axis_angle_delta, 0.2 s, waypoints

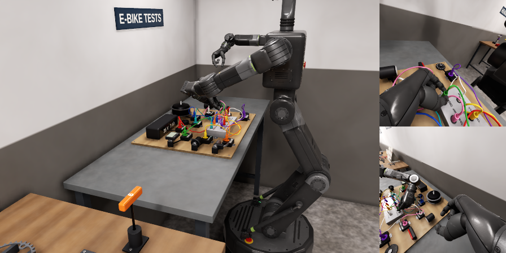R 429 -400 1113, -29 50 -82, 86 50 0, 12, tips 15 28 124, 15 66 125, 6 43 74, -10 40 66, -21 39 59. L 327 -79 917, -72 20 -66, 25 97 2, 1, tips 14 -35 124, 16 -57 125, 7 -45 62, -10 -44 55, -22 -42 51. Base. Camera -111 1498 1421, 35 -87 -35, -93 -36 -2

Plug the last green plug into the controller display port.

right position: 0.0 0.0 0.0; thumb: 0.0 0.0 0.0; index: 0.0 0.0 0.0; middle: 0.0 0.0 0.0; ring: 0.0 0.0 -0.1; little: 0.1 0.0 0.0
left position: -0.3 0.5 -0.3; rotation: 0.27 0.80 0.53 6.0; gripper: 0.0; thumb: 0.3 -1.3 -0.4; index: 0.2 1.3 -0.5; middle: 0.0 0.0 0.0; ring: 0.0 0.0 0.0; little: 0.0 0.0 0.0
